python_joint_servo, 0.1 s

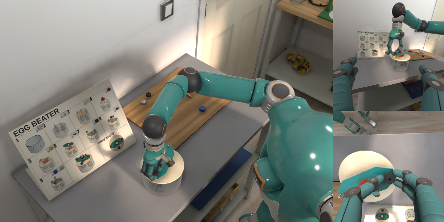R joints 103 47 -65 88 -86 99 -157, 517 -89 143, 0 0 -100, 75 66 0, 18, tips 0 -18 146, 12 18 147, -12 17 147. L joints 24 41 18 117 -69 66 -135, 454 196 197, 36 -93 -7, -93 -37 0, 126, tips 0 75 145, 12 -74 147, -12 -74 147. Torso joints 447. Base. Camera 574 609 1170, -9 -69 -72, -99 14 0
right.servo_j([1.801, 0.815, -1.128, 1.537, -1.497, 1.727, -2.735])
right.gripper.move(0.018)
right.move_thumb(0.000, -0.018, 0.146)
right.move_index(0.012, 0.018, 0.147)
right.move_middle(-0.012, 0.017, 0.147)
left.servo_j([0.427, 0.716, 0.310, 2.042, -1.208, 1.153, -2.357])
left.gripper.move(0.126)
left.move_thumb(0.000, 0.075, 0.145)
left.move_index(0.012, -0.074, 0.147)
left.move_middle(-0.012, -0.074, 0.147)
torso.move(0.447)
base.move(0.000, 0.000, 0.000)

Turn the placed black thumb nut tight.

right.servo_j([1.805, 0.813, -1.133, 1.533, -1.487, 1.724, -2.303])
right.gripper.move(0.002)
right.move_thumb(0.000, -0.014, 0.146)
right.move_index(0.012, 0.015, 0.147)
right.move_middle(-0.012, 0.012, 0.147)
